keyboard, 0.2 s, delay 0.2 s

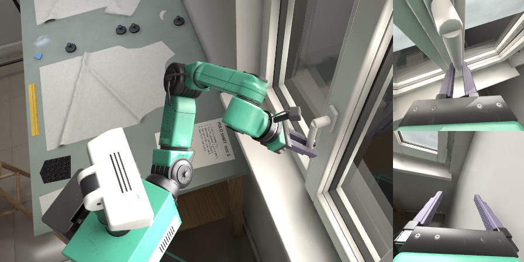R -99 940 8, 86 50 9, 20 -18 -96, 80. L 194 856 495, 73 68 1, 2 0 -100, 17. Camera 2265, -8 83 55, 100 10 0

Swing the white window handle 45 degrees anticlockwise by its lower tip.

R> w1 L> d1 r1 s6 k3 l1 x17
